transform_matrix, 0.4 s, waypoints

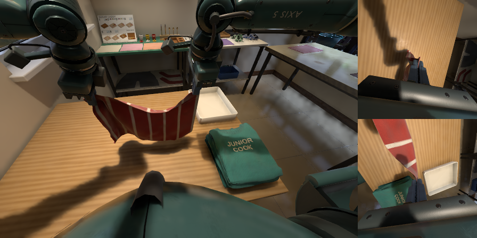R 440 -126 1088, 26 0 -97, 97 -1 26, 2. L 438 178 1090, 26 27 -93, 96 -5 26, 2. Base. Head -10 46. Camera 109 -14 1316, 68 -12 -72, -17 -99 0
right matrix: 0.015 0.966 0.260 0.440 1.000 -0.014 -0.003 -0.126 0.001 0.260 -0.966 1.088; gripper: 0.002
left matrix: -0.021 0.964 0.264 0.438 0.962 -0.052 0.268 0.178 0.273 0.260 -0.926 1.090; gripper: 0.002
base: 0.000 0.000 0.000
head: -0.173 0.805

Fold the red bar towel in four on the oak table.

right matrix: 0.014 0.966 0.258 0.389 1.000 -0.013 -0.004 -0.128 0.000 0.258 -0.966 1.078; gripper: 0.001
left matrix: -0.036 0.965 0.259 0.387 0.920 -0.069 0.386 0.187 0.391 0.252 -0.885 1.078; gripper: 0.001
